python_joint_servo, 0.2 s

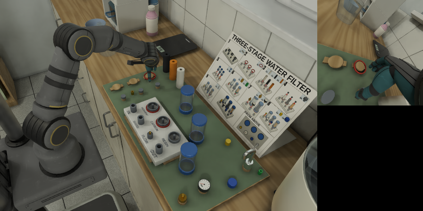R joints -31 33 -12 95 55 30 -74, 518 249 81, 0 0 -100, 60 80 -1, 68, tips 12 -1 105, 18 79 106, 3 80 105. Torso joints 572. Base. Camera 133 -571 822, 31 61 -72, 89 -46 -1
arm.servo_j([-0.534, 0.580, -0.208, 1.666, 0.960, 0.523, -1.292])
arm.gripper.move(0.068)
arm.move_thumb(0.012, -0.001, 0.105)
arm.move_index(0.018, 0.079, 0.106)
arm.move_middle(0.003, 0.080, 0.105)
torso.move(0.572)
base.move(0.000, 0.000, 0.000)

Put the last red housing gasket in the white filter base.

arm.servo_j([-0.558, 0.738, -0.177, 1.454, 0.927, 0.577, -1.278])
arm.move_thumb(0.013, -0.001, 0.105)
arm.move_index(0.018, 0.080, 0.106)
